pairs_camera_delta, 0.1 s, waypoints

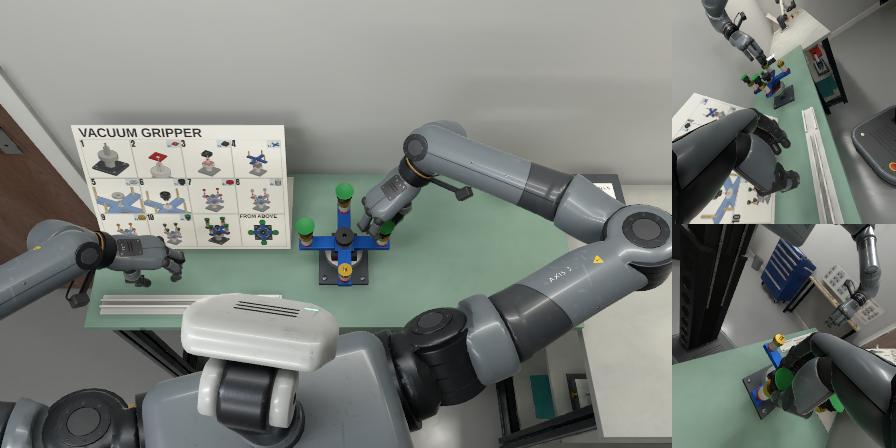R 96 6 1077, -2 45 89, -87 44 -24, 22, tips 16 27 123, 25 67 125, 6 64 124, -14 43 56. L -340 103 1053, 0 46 89, -94 31 -16, 36, tips 17 -20 124, 26 -72 124, 6 -73 124, -13 -41 67. Camera 1141, 0 -45 -89

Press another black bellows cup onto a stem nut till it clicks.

R: position x=+0 y=+0 z=+0 rotation rx=+0.1 ry=+0.1 rz=+0.0 grip=+5 thumb thumb_x=+0 thumb_y=-3 thumb_z=+0 index index_x=+0 index_y=+3 index_z=+0 middle middle_x=+0 middle_y=+3 middle_z=+0 ring ring_x=+0 ring_y=-1 ring_z=+2 | L: position x=-1 y=-1 z=+1 rotation rx=+0.1 ry=+0.2 rz=+0.1 grip=-1 thumb thumb_x=+0 thumb_y=+0 thumb_z=+0 index index_x=+0 index_y=+0 index_z=+0 middle middle_x=+0 middle_y=-1 middle_z=+0 ring ring_x=+0 ring_y=+0 ring_z=+0
